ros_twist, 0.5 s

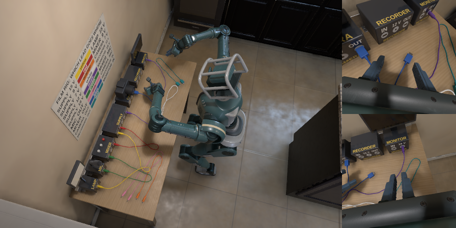R 442 -331 981, 61 0 -79, -1 -100 0, 12. L 512 -101 865, 48 -53 -70, -75 -67 -1, 65. Base. Camera 138 848 2429, 10 -44 -89, -97 -25 2

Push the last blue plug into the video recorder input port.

right_twist: {linear: {x: 0.000, y: 0.000, z: 0.000}, angular: {x: 0.00, y: 0.00, z: 0.00}}
right_gripper: {position: 0.012}
left_twist: {linear: {x: -0.025, y: -0.029, z: -0.008}, angular: {x: 0.00, y: 0.00, z: -0.59}}
left_gripper: {position: 0.065}
cmd_vel: {linear: {x: 0.000, y: 0.000}, angular: {z: 0.000}}
